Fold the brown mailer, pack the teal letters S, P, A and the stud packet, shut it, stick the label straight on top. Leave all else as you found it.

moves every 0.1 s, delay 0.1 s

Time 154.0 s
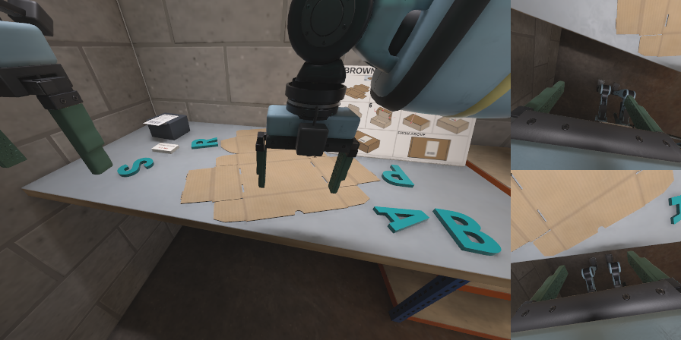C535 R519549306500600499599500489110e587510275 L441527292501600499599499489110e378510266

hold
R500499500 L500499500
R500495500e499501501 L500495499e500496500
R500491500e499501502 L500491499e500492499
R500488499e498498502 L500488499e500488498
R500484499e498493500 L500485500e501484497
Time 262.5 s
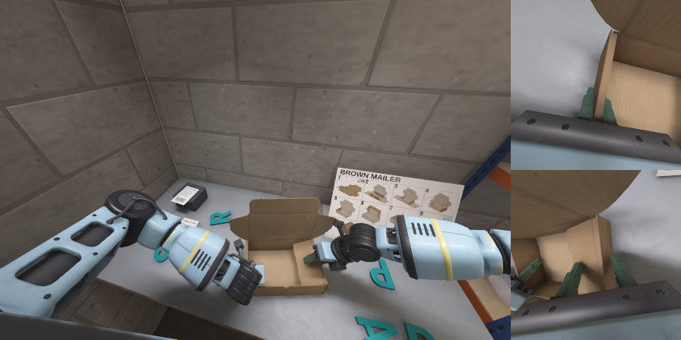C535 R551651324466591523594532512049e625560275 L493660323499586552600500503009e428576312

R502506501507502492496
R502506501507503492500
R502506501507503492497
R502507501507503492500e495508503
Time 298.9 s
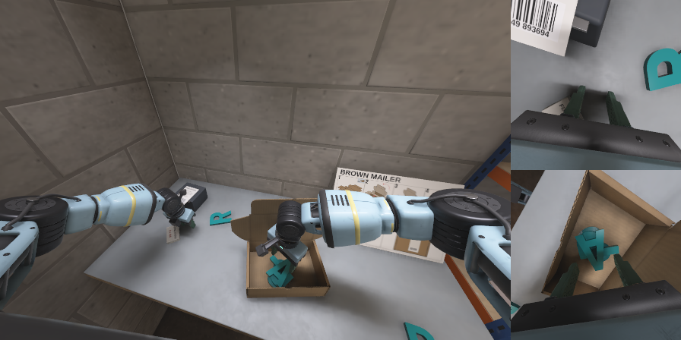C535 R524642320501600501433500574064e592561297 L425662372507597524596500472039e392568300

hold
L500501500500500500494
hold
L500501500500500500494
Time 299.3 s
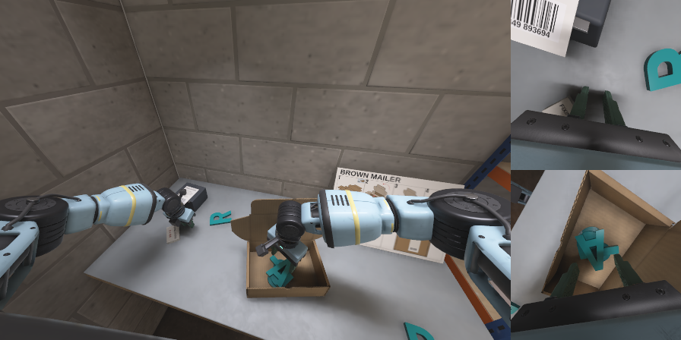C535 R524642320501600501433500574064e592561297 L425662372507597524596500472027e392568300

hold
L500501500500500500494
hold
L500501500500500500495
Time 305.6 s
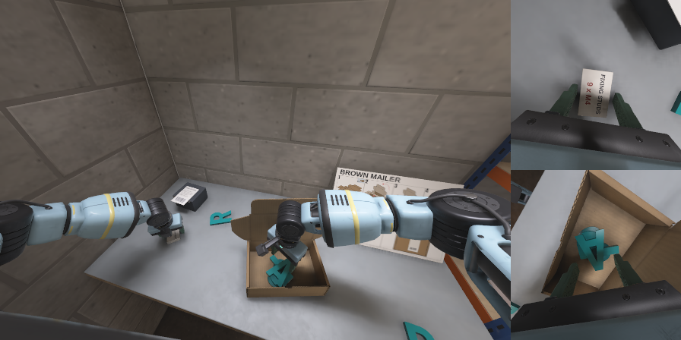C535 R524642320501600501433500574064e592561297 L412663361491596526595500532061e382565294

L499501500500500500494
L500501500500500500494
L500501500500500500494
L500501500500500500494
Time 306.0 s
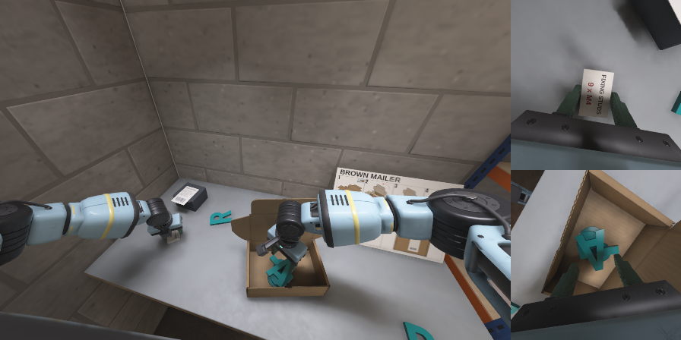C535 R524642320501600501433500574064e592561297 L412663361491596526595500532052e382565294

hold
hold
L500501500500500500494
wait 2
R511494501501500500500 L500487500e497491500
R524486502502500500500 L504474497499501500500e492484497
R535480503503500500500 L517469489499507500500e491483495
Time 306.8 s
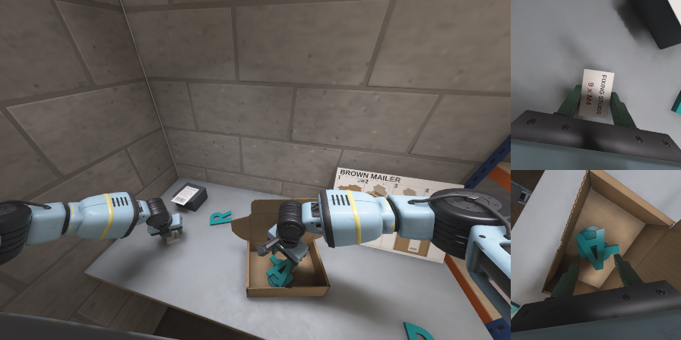C535 R525642320501600502433499574064e594560296 L412661360491596526595500532051e382563293

R541477503503500500500 L532474477498514500500
R544475503503500500500 L540479472498517500500
R543476503502500499500 L543485470498518500500
R535481503502500499500e527484481 L543488469498518500500e503494504
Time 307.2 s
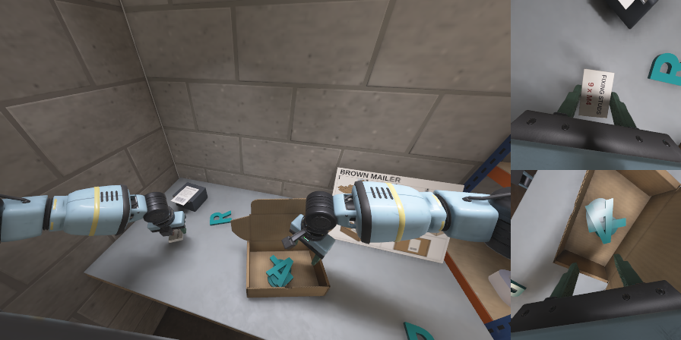C535 R542632321501600506433496574064e609553289 L423649352496597525599500515051e378557291

R525486502 L544488470499518499500e506494507
R513493501 L545489471499516499500
R504498501500500500500 L545491471499514499500
L546492473500512499500
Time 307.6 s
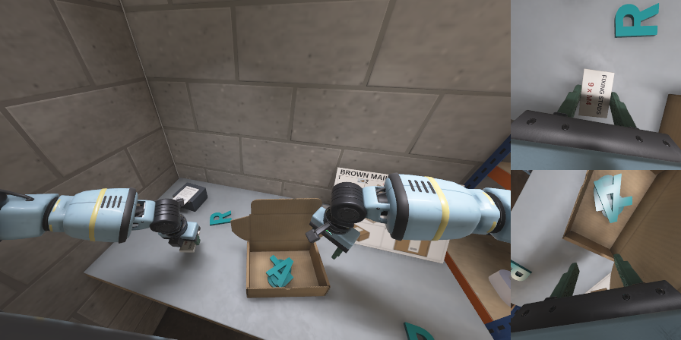C535 R554625322501600508433495574064e618548282 L443644338502597524599500489051e380555294

L548494474500510500500e524501520
L548494475500508500500e530501522
L548494476500508499500e532503521
L549495477500508499500e535505521
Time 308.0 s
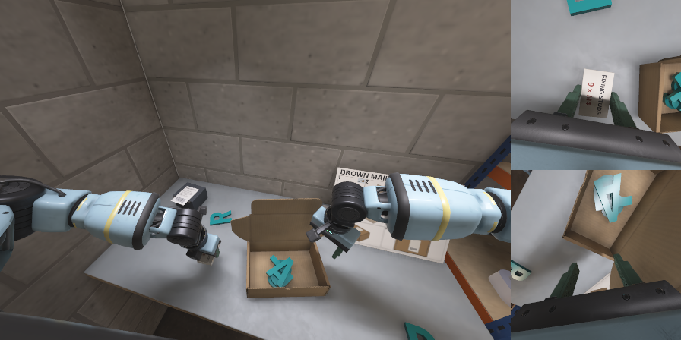C535 R554625322501600508433494574064e618548282 L463641327506597523596500474051e390556302

L549496480501508499500e540506521
L552496487501508499500
L553497493500508499500
L554497498501508500500
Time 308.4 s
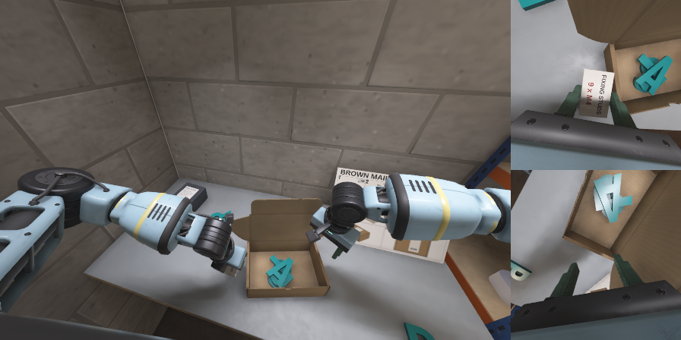C535 R554625322501600508433495574064e618548282 L485639318510597523592499462051e408559311

L554498502501509500500e550502511
L554498503501509499500e549500508
L551498504501508499500e546501504
L540499503501506499500
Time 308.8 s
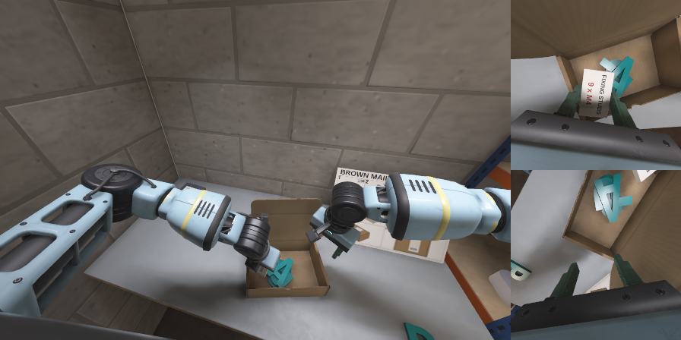C535 R554625322501600508433495574064e618548282 L509638319513596523587500450051e429560316

L527499502501504499500
L515499501
L507499500
L503500500
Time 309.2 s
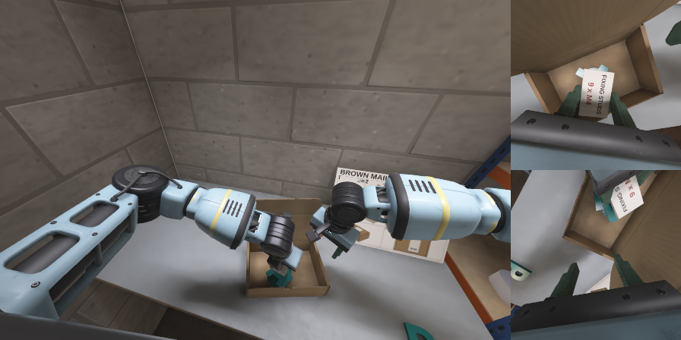C535 R554625322501600508433495574064e618548282 L522638320515596523583500445051e441561316

hold
hold
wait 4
L499499501
hold
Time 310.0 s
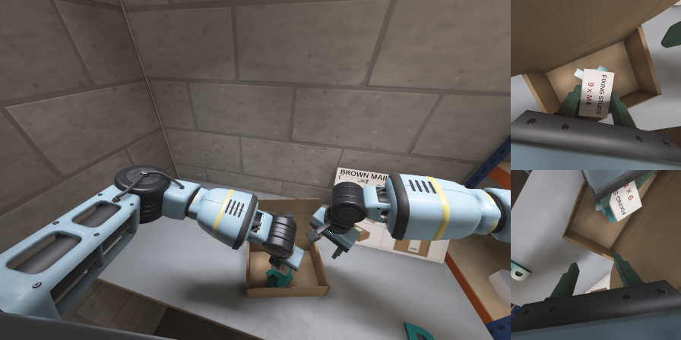C535 R554625322501600508433494574064e618548282 L523638320516596523583500445051e441561316

hold
hold
L499515503500501501500
L498531505
L498538504e504521496
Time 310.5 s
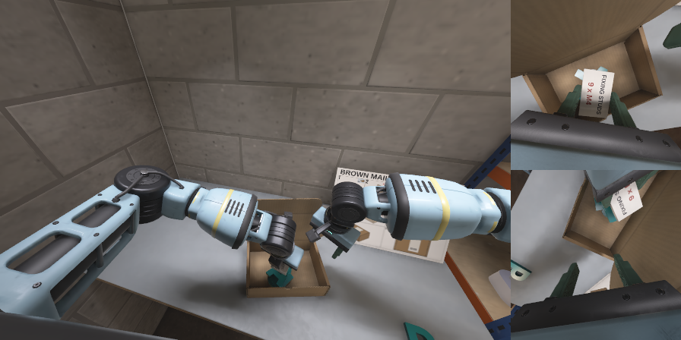C535 R554625322501600509433494574064e618548282 L523640321515596523583500444051e441563316

L499535502e504518496
L500525500
L500514499500500500516
hold
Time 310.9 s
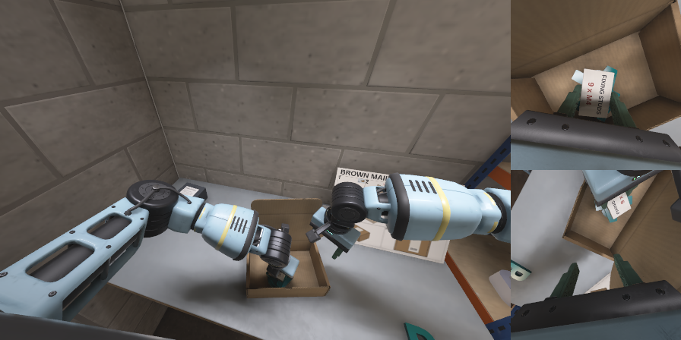C535 R554625322501600508433495574064e618548282 L522655321515596523583500444051e443571314

L499504500500500500500
L500504500
hold
hold
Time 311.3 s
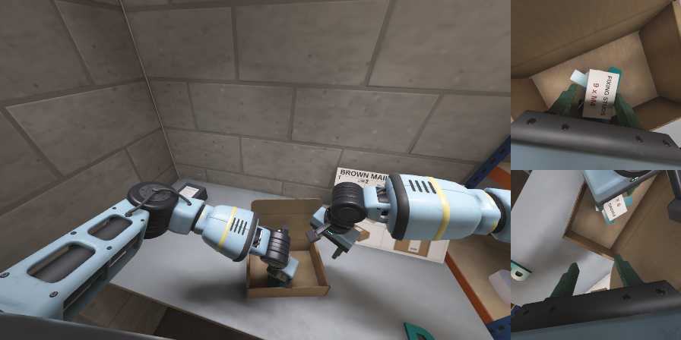C535 R554625322501600508433495574064e618548282 L523655322516596523583499444067e443571314

hold
hold
hold
R498488502503501500500 L499486500
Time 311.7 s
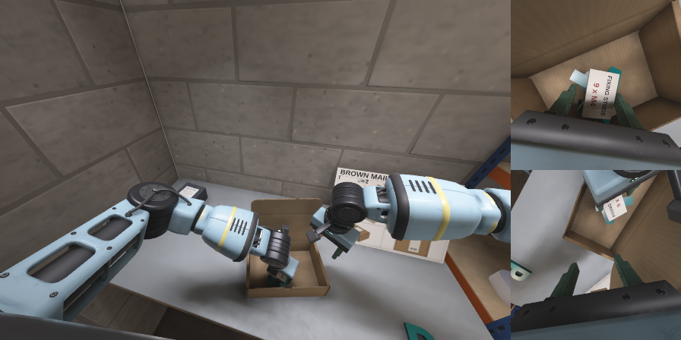C535 R554625322501600508433495574064e618548282 L523655322516596523583499444067e443571314

R496477504505503500500 L498468500501501501500
R494471505506503499500 L497452500501504500500e491468506
R494475503505502499500 L494451497499506500500e487466506
R496485502503501500500 L492459495499508500500
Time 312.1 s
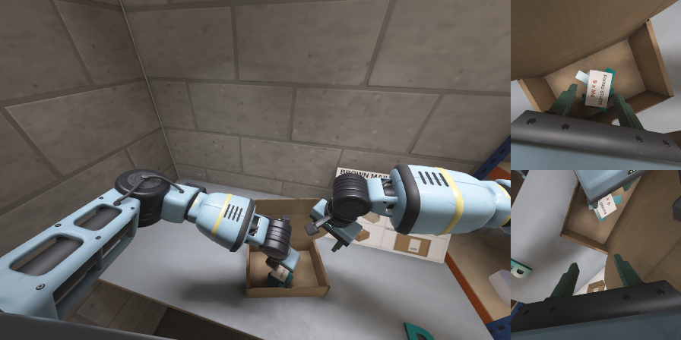C535 R552616324502599516435489575064e618544282 L522640321517596523581500441067e440564316

L492472494498510500500
R500499501 L495482497499508500500
L497490499500504500500
L498497499
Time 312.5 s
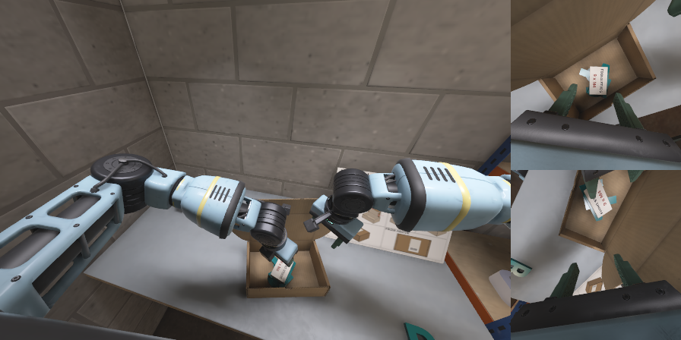C535 R551613324502599517436488576064e618542282 L519629319520596519573499432067e434555317

hold
hold
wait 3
Re502513499
Re503522498
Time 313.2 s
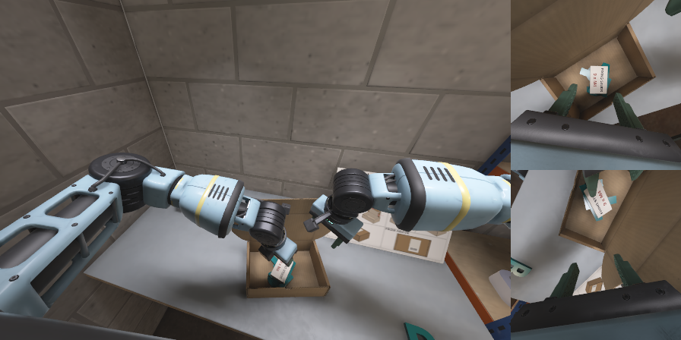C535 R551613324502599517436488576064e618542282 L519628319519596519573499432067e434554317

Re503523498
Re502522498
Re501517498
hold
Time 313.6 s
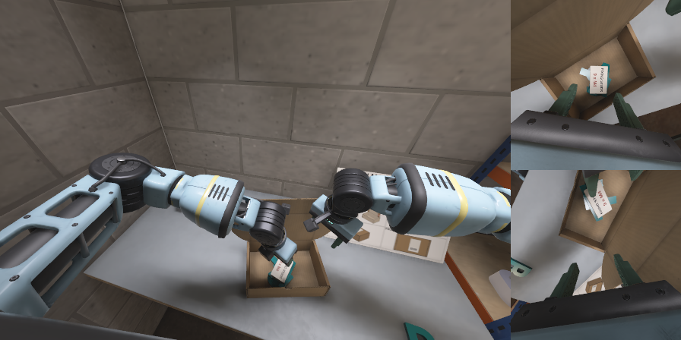C535 R551613324502599517436488576064e619552281 L519628319519596519573499432067e434554317

hold
hold
Le499504500
Le496517499
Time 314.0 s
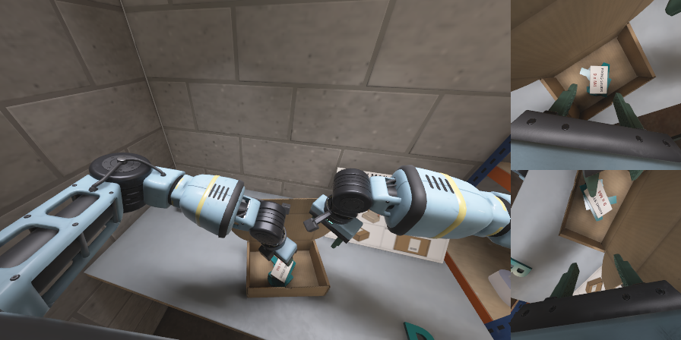C535 R551613324502599517436488576064e619554281 L519628319519596519573499432067e434554317

L500500500e493528497
Le493532495
Le495532493
Le496532491
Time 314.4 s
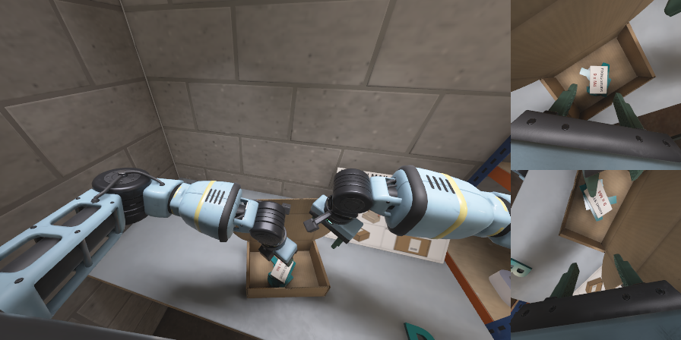C535 R551613324502599517436488576064e619554281 L519628319520596519573498431067e431564315

L500500501e498532490
Le499531490
Le500525491
L500500500
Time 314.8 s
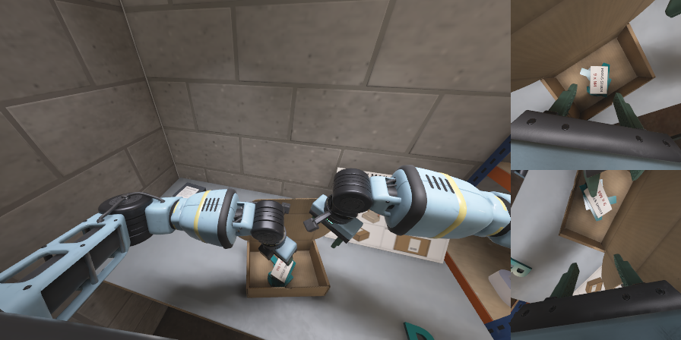C535 R551613324502599517436488576064e619554281 L519628319520596518573498431067e430578311

hold
hold
hold
B495496503
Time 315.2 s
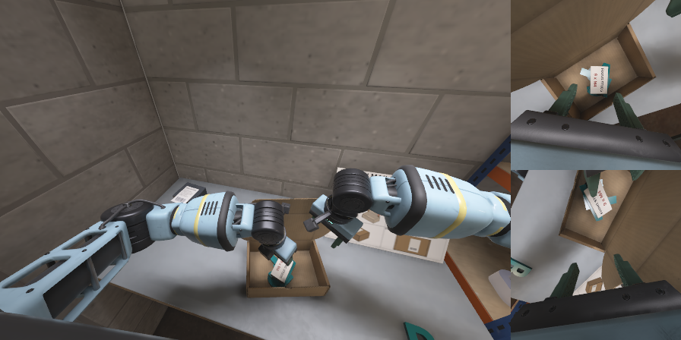C535 R551613324502599517436488576064e619554281 L519628319520596518573498431067e430581310

B486488509
B476480515
B469474518
B467471520
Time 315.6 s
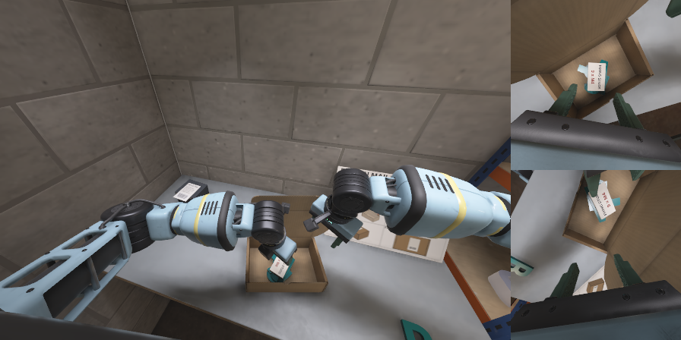C536 R551613324502599517436489576064e620554280 L519629319520596518573498431067e431581309

B469472519
B474477516
B483485511
hold
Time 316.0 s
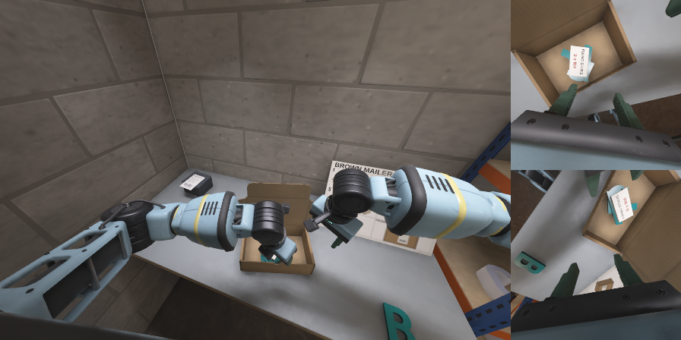C535 R551613325502599517436488576064e618554282 L518628319519596519573499431067e430581311

hold
hold
hold
hold
